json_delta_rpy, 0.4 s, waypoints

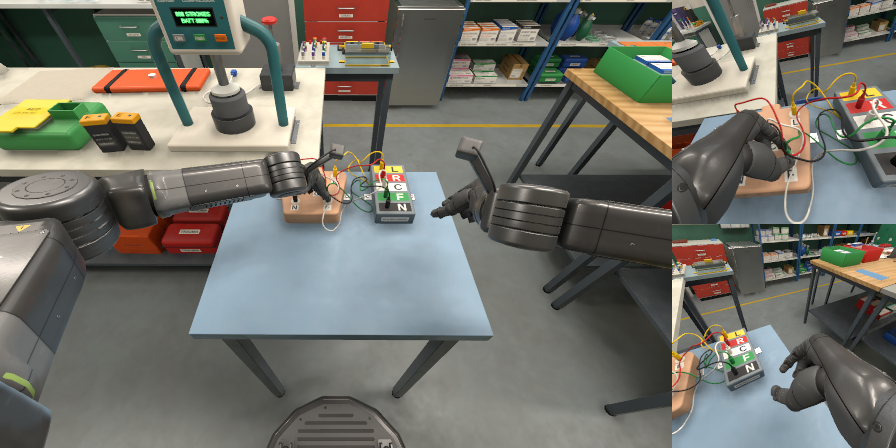R 452 -210 162, 40 41 -82, 70 -72 -1, 11, tips 15 28 125, 15 65 125, 7 43 74, -10 40 66, -21 39 59. L 591 24 64, 12 -41 -90, -97 -26 -1, 0, tips 15 -37 124, 16 -57 126, 7 -45 63, -10 -43 56, -22 -42 51. Base. Head 0 49. Camera 74 -1 558, 65 0 -76, 0 -100 0

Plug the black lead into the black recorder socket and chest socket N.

{"right": {"position": {"x": 0.5, "y": -0.2, "z": -0.3}, "thumb": {"thumb_x": 0.2, "thumb_y": 0.1, "thumb_z": 0.0}, "index": {"index_x": 0.2, "index_y": -0.3, "index_z": 0.3}, "middle": {"middle_x": 0.0, "middle_y": 0.1, "middle_z": 0.2}, "ring": {"ring_x": -0.1, "ring_y": -0.3, "ring_z": -0.4}, "little": {"little_x": 0.5, "little_y": 0.3, "little_z": -0.5}}, "left": {"position": {"x": 0.2, "y": 0.2, "z": -1.3}, "rotation": {"roll": 0.1, "pitch": 0.2, "yaw": 0.0}, "grip": 0.06, "thumb": {"thumb_x": -0.1, "thumb_y": 8.6, "thumb_z": 0.1}, "index": {"index_x": -1.1, "index_y": -7.9, "index_z": -1.1}, "middle": {"middle_x": 0.0, "middle_y": 1.0, "middle_z": 6.1}, "ring": {"ring_x": -0.2, "ring_y": 1.0, "ring_z": 6.7}, "little": {"little_x": 0.0, "little_y": 2.3, "little_z": 6.0}}, "base": {"forward": 0.0, "left": 0.1, "turn_left": 0.0}, "head": {"pan": -0.1, "tilt": -0.1}}
